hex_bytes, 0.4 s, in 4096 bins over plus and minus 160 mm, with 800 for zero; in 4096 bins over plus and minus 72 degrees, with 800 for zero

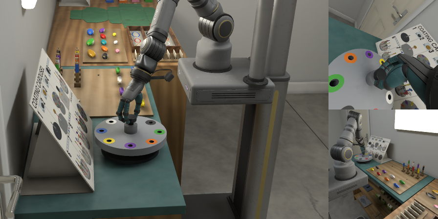R -70 675 1365, 0 100 0, -64 0 -77, 29, tips 11 18 104, 19 59 105, 4 59 105. Base. Camera 785, 2 43 90, 100 -5 0

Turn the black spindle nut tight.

8008008008008008000A47AE60782781D9B680B81298D819800800800
